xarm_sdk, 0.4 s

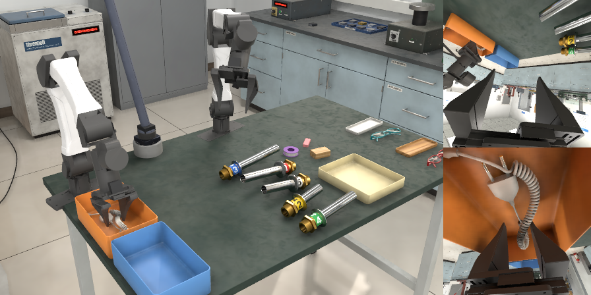R 307 -340 38, 36 -8 -93, 20 98 0, 42. L 353 58 249, 35 -60 -72, 84 54 -4, 75. Camera 1238 -865 772, -63 63 -45, 71 71 -1
right.set_servo_cartesian([307.5, -339.8, 37.7, -179.9, 21.9, 168.3])
right.set_gripper_position(472)
left.set_servo_cartesian([353.1, 58.4, 248.7, -177.0, 44.2, 124.5])
left.set_gripper_position(848)

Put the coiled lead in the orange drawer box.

right.set_servo_cartesian([295.3, -338.2, 76.0, -179.7, 20.4, 167.9])
left.set_servo_cartesian([353.3, 58.5, 249.2, -177.0, 44.3, 124.6])
